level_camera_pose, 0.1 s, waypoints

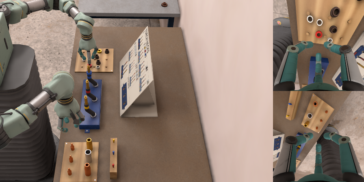R -233 1116 877, 0 100 0, -100 0 -3, 34, tips 0 -26 147, 22 13 146, -22 13 146. L -224 1290 1485, 0 100 0, 76 0 66, 35, tips 0 26 147, 22 -13 147, -22 -12 146. Base. Camera 1375, 2 72 69, 100 -3 0
R442779469500600500400500497034t500500500i500500500m500500500 L444822621500600500576500566035t500500500i500500500m500500500 B500500500

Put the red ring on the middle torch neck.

R442779469500600500400500497035m500501500 L443831627500600500565500576034m501501500 B500501500
